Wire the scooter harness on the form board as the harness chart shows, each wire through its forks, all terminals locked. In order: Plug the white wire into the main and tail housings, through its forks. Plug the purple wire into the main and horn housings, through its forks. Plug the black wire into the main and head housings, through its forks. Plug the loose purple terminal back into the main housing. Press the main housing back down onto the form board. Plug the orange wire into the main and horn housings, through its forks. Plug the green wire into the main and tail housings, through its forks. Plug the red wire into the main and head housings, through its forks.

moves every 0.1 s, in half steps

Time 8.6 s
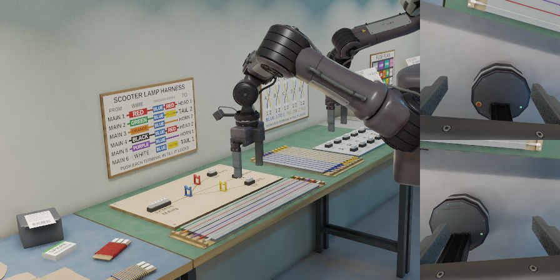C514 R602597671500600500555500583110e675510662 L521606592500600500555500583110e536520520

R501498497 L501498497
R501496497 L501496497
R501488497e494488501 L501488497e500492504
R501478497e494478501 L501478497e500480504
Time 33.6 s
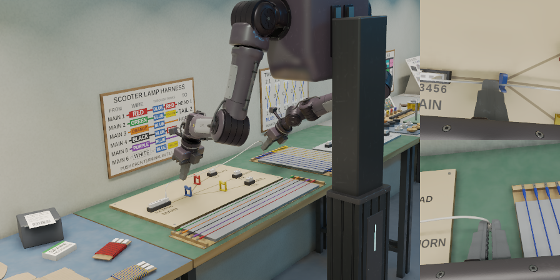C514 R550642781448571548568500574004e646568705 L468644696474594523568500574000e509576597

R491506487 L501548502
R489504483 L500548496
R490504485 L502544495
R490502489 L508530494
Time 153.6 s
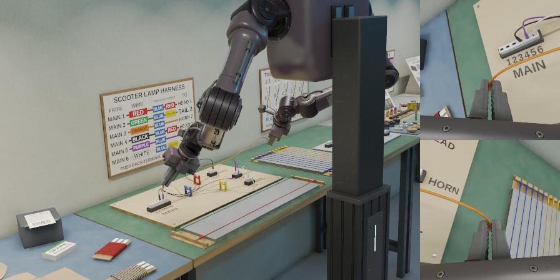C514 R554630759474576559537451579004e652560714 L454632653441578523578547541004e503555559

R478498524489512528500 L485502532530486489500
R480498523488512526500 L485504532531486487500
R479498521487512527500 L485506532530486485500
R478498524487510527500 L487506533530486485500
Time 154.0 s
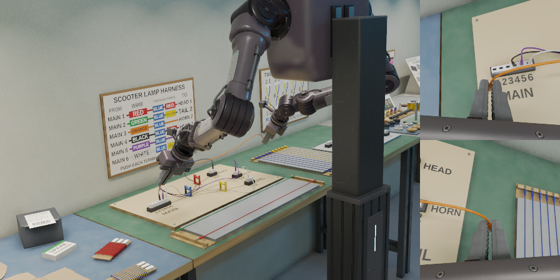C514 R549630764464576554553468579004e652563708 L451634660446577535577527558004e510560561

R478500524486510525500 L487506533530486485500
R478500524484512526500 L486506534529488486500
R478500524485512528500 L485508532529488486500
R480504523487510527500 L485510532530486485500
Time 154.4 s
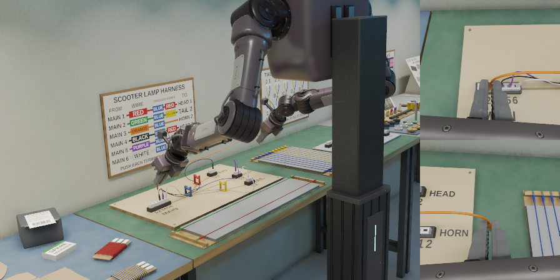C514 R544630770453573549564489576004e649567704 L447636668451574546572504570004e515565566

R481508521489510523500 L487514529529486486500
R487516513492508515500 L492524520519492493500
R495526507497504508500 L496534509507496496500
R499526503 L499532503504498498500
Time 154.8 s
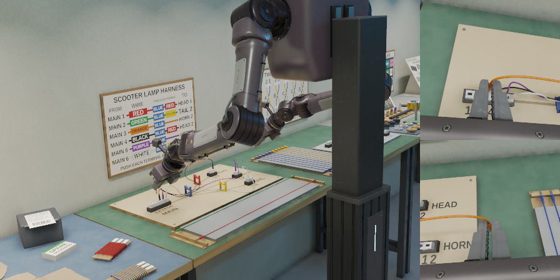C514 R541634773448571548568499574004e645569703 L445641672452571552568492573004e517569572

R502520499 L501526497
R501510497
L502502499
hold
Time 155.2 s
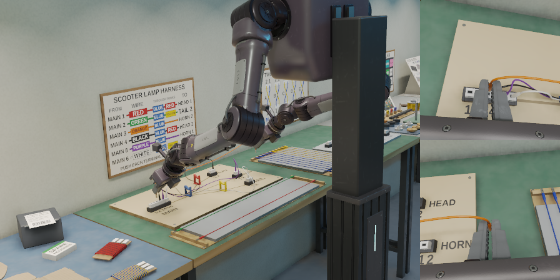C514 R541637773448570548568499574004e644570703 L445645672452570553567491573004e517570573

hold
R502498499498500501500
hold
R501500497500500500500 L501498497
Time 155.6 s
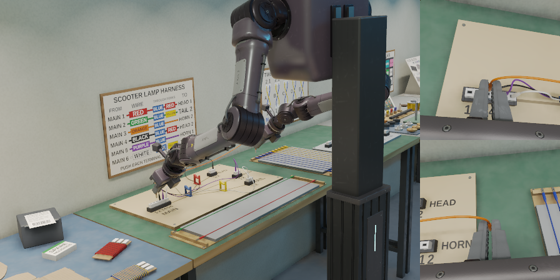C514 R541637773448571548568500574004e644570703 L445645672452570552567491573004e517570573

hold
L501500497
R502498499
hold
hold
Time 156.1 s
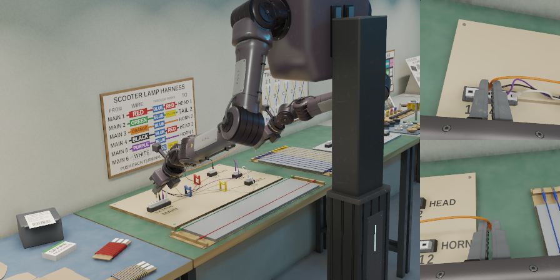C514 R541637773448571548568500574004e644570703 L445645672452570552567491573004e517570573

hold
L499506498
L502512499
L502514499
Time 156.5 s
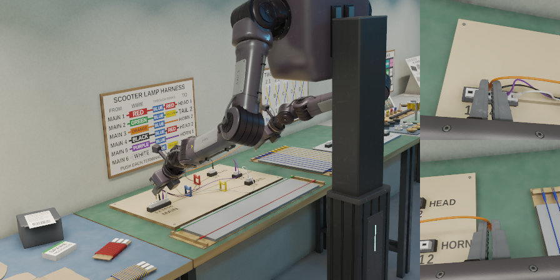C514 R541637773448571548568500574004e644570703 L445646672452570553567491573004e517570574

L503518496498500501500
L505522497495500503500
L507528496491500504500
L506538495487500506500
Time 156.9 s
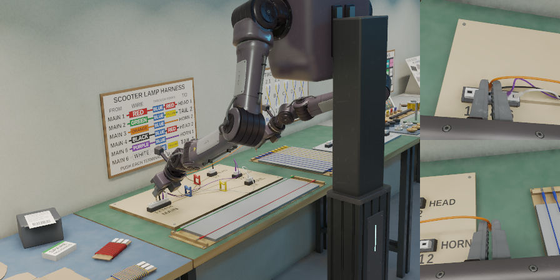C514 R541637773448571548568500574004e644570703 L445648672449568552568495574004e517571575

L508544494487502504500
L511544490
hold
L507534492
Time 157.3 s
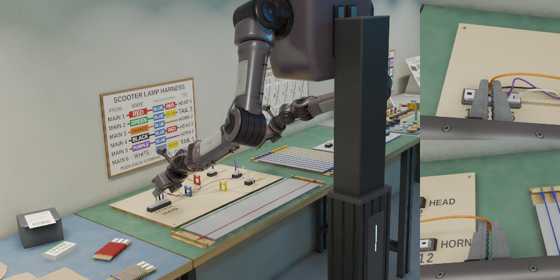C514 R542637773448570548568500574004e643570703 L445648673446566551568499574004e517572576

L505526493490500489500
L505524493493500490500
hold
hold
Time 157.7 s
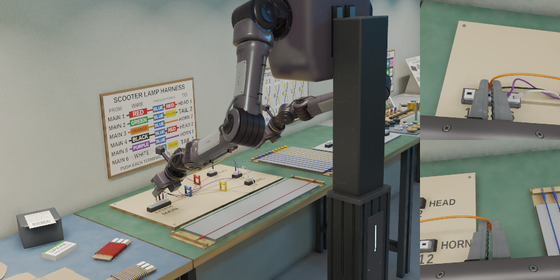C514 R541637773448571548568500574004e643570703 L445648673448568551568497574004e517571576

L504514491500502491500
L504504489505502487500
L502500490
L501496493
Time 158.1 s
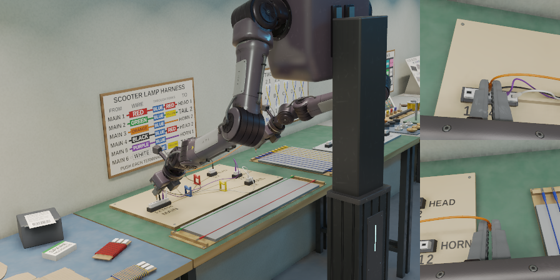C514 R541637773448571548568500574004e643570703 L445646672452569553568491573004e517571574

L502492495
L502492495
hold
hold
hold
